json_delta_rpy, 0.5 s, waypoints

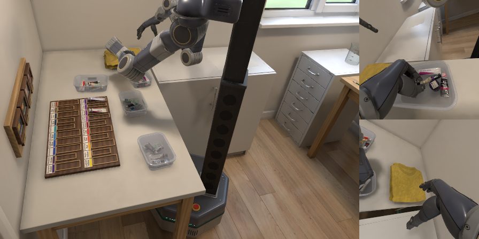R 402 -340 153, 0 0 -100, 100 0 0, 96, tips 15 -12 123, 21 106 124, 4 106 125, -13 107 122, -28 104 102. L 379 -123 17, -18 10 -98, 47 88 0, 1, tips 16 -34 124, 16 -56 126, 6 -44 67, -9 -40 59, -21 -39 54. Base. Camera -73 1126 804, 13 -77 -63, -97 -23 9

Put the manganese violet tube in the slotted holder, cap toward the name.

{"right": {"position": {"x": 0.3, "y": -0.2, "z": -0.2}}, "left": {"position": {"x": 10.9, "y": -7.4, "z": 14.2}, "grip": 0.00, "thumb": {"thumb_x": 0.6, "thumb_y": -5.6, "thumb_z": -1.6}, "index": {"index_x": 1.0, "index_y": 4.9, "index_z": -2.0}, "middle": {"middle_x": 0.0, "middle_y": -0.8, "middle_z": -1.5}, "ring": {"ring_x": -0.7, "ring_y": -1.4, "ring_z": -0.3}, "little": {"little_x": -0.3, "little_y": -1.1, "little_z": -0.4}}, "base": {"forward": -0.2, "left": 0.1, "turn_left": 0.0}}
